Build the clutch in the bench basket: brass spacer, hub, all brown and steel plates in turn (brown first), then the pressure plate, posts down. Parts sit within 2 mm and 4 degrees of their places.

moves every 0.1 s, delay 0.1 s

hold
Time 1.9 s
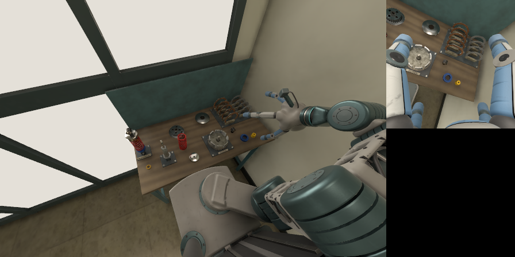C554 R577603340479573565598520510161t500407658i593500658m500593658r407500658e547551253

hold
Re497501505
hold
hold
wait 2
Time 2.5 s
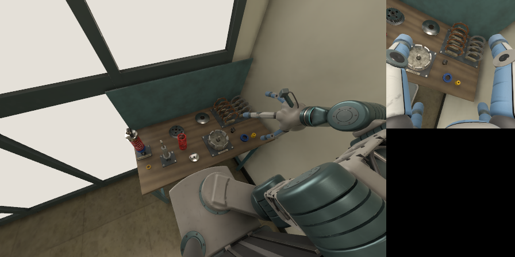C554 R577603340479573565598520510161t500407658i593500658m500593658r407500658e546551254

B493500500
B480500500
B465500500
B454500499
B447500499
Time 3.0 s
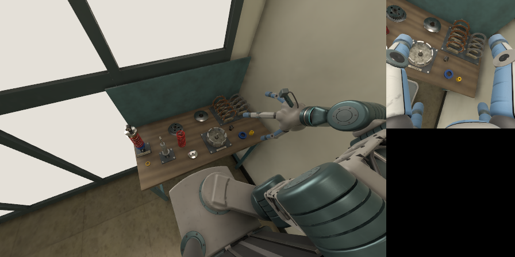C554 R577603340479574564598520510161t500407658i593500658m500593658r407500658e547551251

B446500499
B451500499
B461500500
B475500500
B490500500
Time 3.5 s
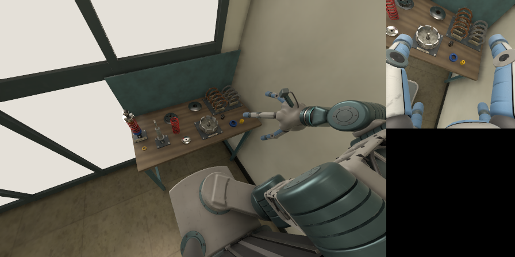C554 R577603341479573565598520510161t500407658i593500658m500593658r407500658e546551255

hold
hold
hold
hold
hold
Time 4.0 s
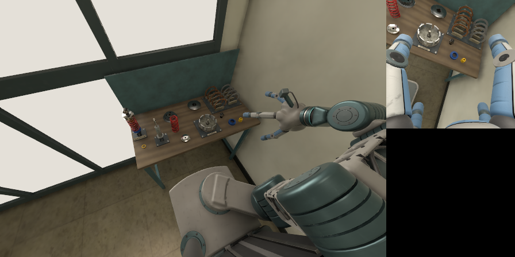C554 R577603340479573565598520510161t500407658i593500658m500593658r407500658e546551254

hold
hold
Rt500504499i502500498m500502498r498500498
Rt500517504i490500503m500490503r510500503
Rt500534507i481500506m500481506r519500506
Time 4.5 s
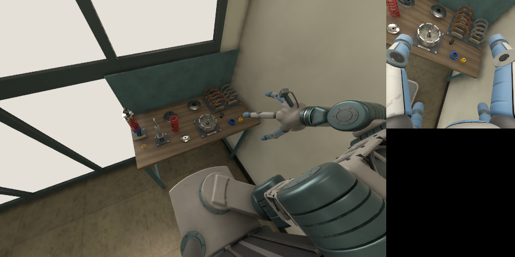C554 R577603340479573565598520510161t500407658i593500658m500593658r407500658e546551254

Rt500533505i481500506m500481506r519500506
Rt500532502i481500504m500481504r519500504
Rt500529499i487500502m500481503r519500503
Rt500524499i490500501m500481502r519500502
Rt500522498i492500500m500481501r519500501
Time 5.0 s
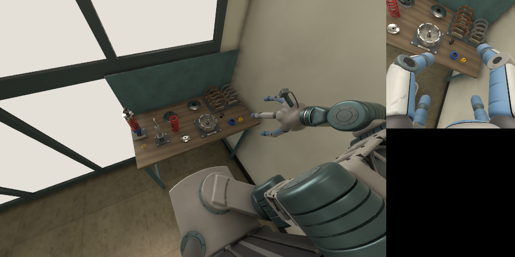C554 R577603340479573565598520510106t500448663i573500663m500573663r427500663e546551254

Rt500522496i493500499m500481500r519500500
Rt500521495i494500499m500481499r519500499
Rt500515496i494500499m500481498r519500498
Ri493500499m500483497r519500497
Ri493500499m500487497r518500496
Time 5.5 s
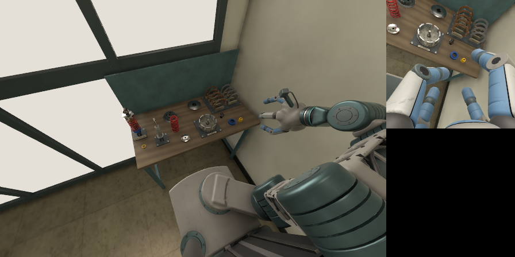C554 R577603340479573565598520510043t500484659i561500663m500545664r455500664e546551254

Ri493500499m500491497r518500495
Ri494500498m500493497r518500494e497501506
Ri495500498m500494497r517500493e495502509
R499500501i495500498m500495497r517500492e495502509
R495500502500499500500i494500498r516500491e496502505
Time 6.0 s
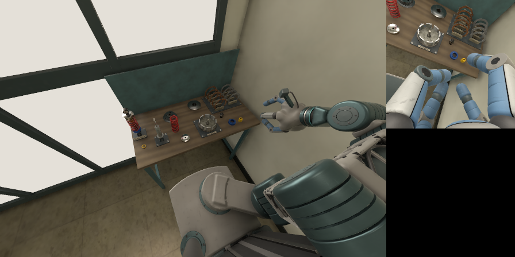C554 R577603340479573565598520510021t500488658i551500661m500527660r484500657e545551256

R488499503500497500500i494500498r516500491e497502500
R477498506501494499500i495500498r515500490e499503491
R467497509501492499500r515500490e499505486
R458497512501490498500r515500489
R453496514502488498500r514500489
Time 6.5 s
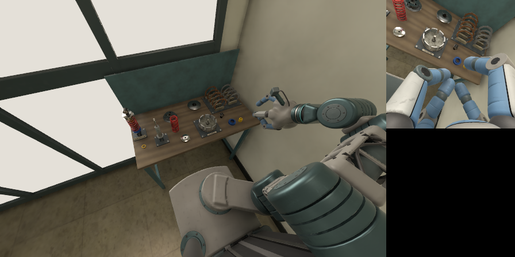C554 R568602343475573563597519517019t500486658i544500658m500524658r499500649e543553254

R450496514502487499500r513500488
R450496512502487499500r512500487
R449496509502487499500r510500488e508513497
R449496506502487499500r507500490e500515504
R449496502502487499500r505500492e492517510
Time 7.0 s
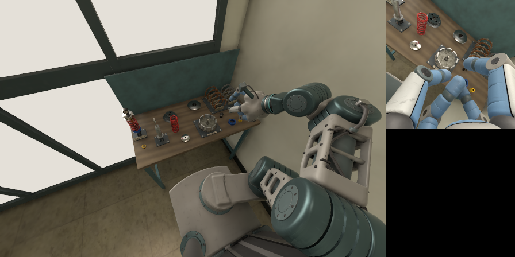C554 R541600349463572559591515539017t500488658i543500658m500524658r518500631e546559250

R449496500502487499500r503500493e492516511
R448496499502486499500r502500494e497515509
R448496498503486499500r501500494e504513509
R448496499503487500500r501500494
R448496498502487500500r501500494
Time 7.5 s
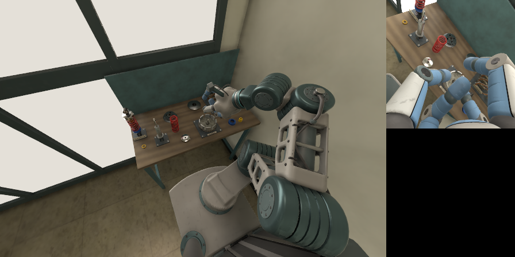C554 R514598349452571551579510560017t500488658i543500658m500524658r523500621e544568255

R448495498502486500500r501500494
R448495498503486500500r501500494
R449496496503487500500r500500494
R449496493503487500500r500500494
R450496489504487501500r500500494
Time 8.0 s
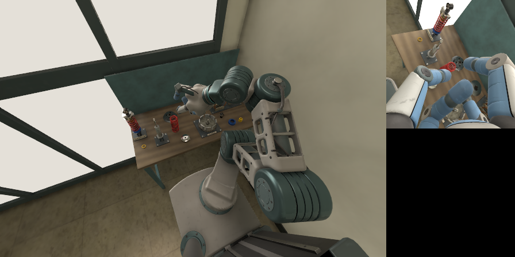C554 R486596348442570541563507578017t500488658i543500658m500524658r525500612e546571263

R450496486504487502500r500500494
R451496483503488502500r500500494e486502508
R452497483503488502500r499500494
R456497484503489502500r499500494
R463497487503490502500r499500495
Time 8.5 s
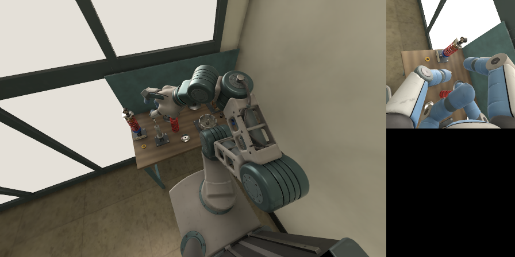C554 R462594341433567532546503589017t500488658i543500658m500524658r524500605e540572269

R474497491502493501500
R484498494501496501500
R493499497501498501500r500500499
R498500499
hold
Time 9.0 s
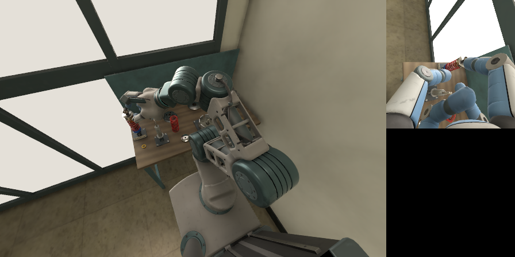C554 R447593336428565525533500594017t500488658i543500658m500524658r524500599e536570271

hold
hold
R500500501
R500499502499500501500
R499499504498500502500e508495508
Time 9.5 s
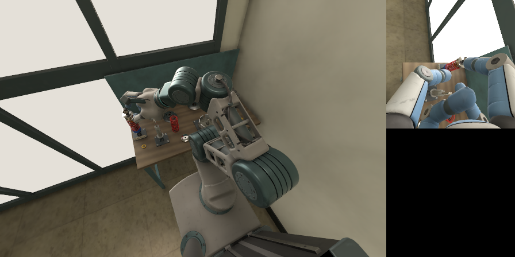C554 R447593336428564525533500594017t500488658i543500658m500524658r524500598e536570271

R498498506497500502500e512492513
R498498508496501503500e514490516
R497499509495501503500e515490518
R496500510495501503500e516489521
R495502511495502502500e516488523
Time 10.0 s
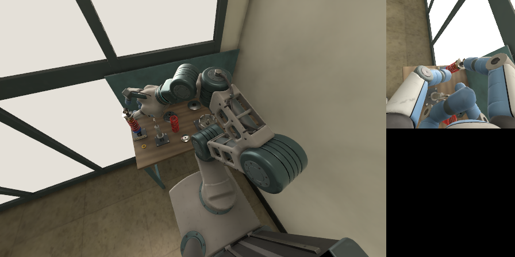C554 R446592339425563522533508594017t500488658i543500658m500524658r524500598e542566278

R495503512495502502500e516486525
R495505511495502502500e516486527
R494507511496503502500e515487528
R493510510497503501500e512487528
R492512508497503500500e509487528
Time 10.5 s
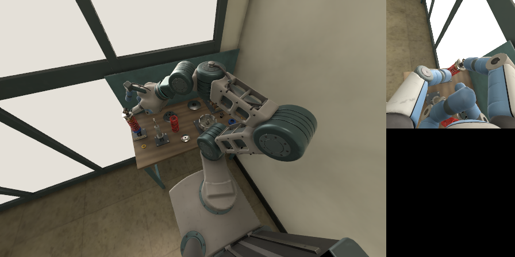C554 R443594345424562518536517592017t500488658i543500658m500524658r524500598e550559292

R493514507498503499500e507488528
R493516505499503499500e505489526
R493517503501502498500e502489524
R493518500502502498500e499491521
R494519498503502498500e497492517
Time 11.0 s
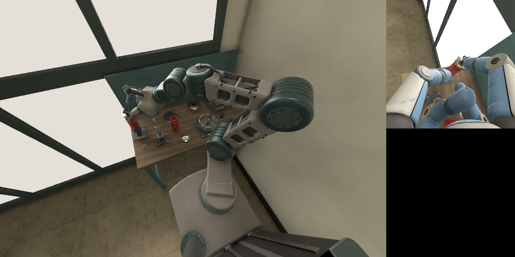C554 R439602348426564520541519589017t500488658i543500658m500524658r524500598e552552306

R495518496504502498500e496494514
R496517494505501497500e494495512
R496515493505501497500e493495509
R496514493505500498500e492495505
R498512492505500499500e493497502
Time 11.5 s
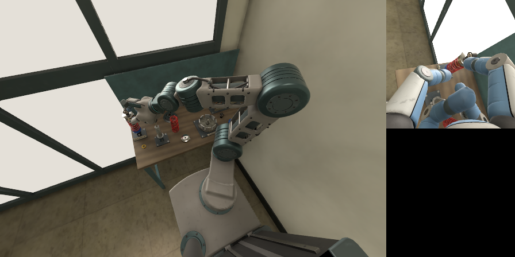C554 R436611347429566526544512589017t500488658i543500658m500524658r524500598e549549313

R498510492505500499500e494498501
R498509493505500499500e494499500
R499507494504499499500e495499499
R499504495503499499500e496499499
R500502497502500500500
